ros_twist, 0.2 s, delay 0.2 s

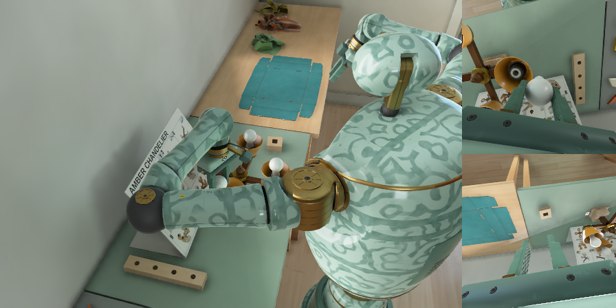R 478 -367 327, 35 32 -88, -68 73 0, 31. L 366 236 259, 0 1 -100, -19 98 1, 42. Base. Camera -279 684 1047, 60 -46 -66, -63 -78 -3

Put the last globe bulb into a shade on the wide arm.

right_twist: {linear: {x: 0.000, y: 0.000, z: 0.000}, angular: {x: 0.00, y: 0.00, z: 0.00}}
right_gripper: {position: 0.031}
left_twist: {linear: {x: 0.030, y: -0.078, z: -0.066}, angular: {x: -0.01, y: 0.00, z: 0.57}}
left_gripper: {position: 0.033}
cmd_vel: {linear: {x: 0.000, y: 0.000}, angular: {z: 0.00}}
